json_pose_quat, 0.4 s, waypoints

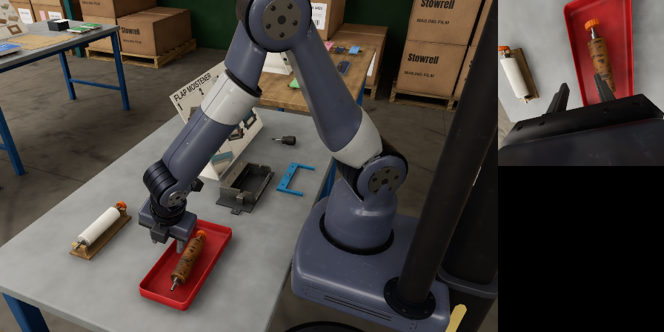R 446 181 84, 25 -21 -94, -97 -12 -23, 50. Base. Camera 47 678 684, 32 -78 -54, -92 -38 1
{"arm": {"position": [0.446, 0.181, 0.084], "rotation": [0.007, -0.728, 0.665, -0.166], "gripper": 0.050}, "base": [0.000, 0.000, 0.000]}

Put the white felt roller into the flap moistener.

{"arm": {"position": [0.597, 0.175, 0.084], "rotation": [0.033, -0.696, 0.691, -0.194]}}
